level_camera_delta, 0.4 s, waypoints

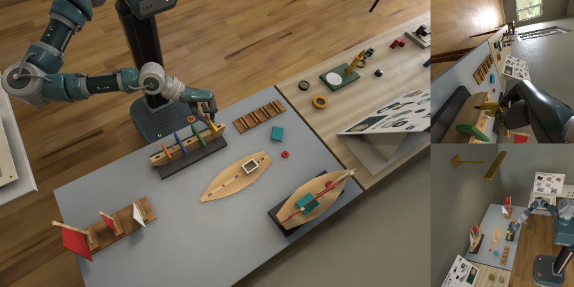R 22 690 427, 41 74 -53, 86 -13 49, 0, tips 15 36 124, 17 52 125, 6 45 63, -10 42 56, -22 42 51. Base. Camera 825, 5 89 45, 100 -6 0

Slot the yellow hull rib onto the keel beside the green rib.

R500520500500500500501t502510497i502489496m500499501r499500501l500500500
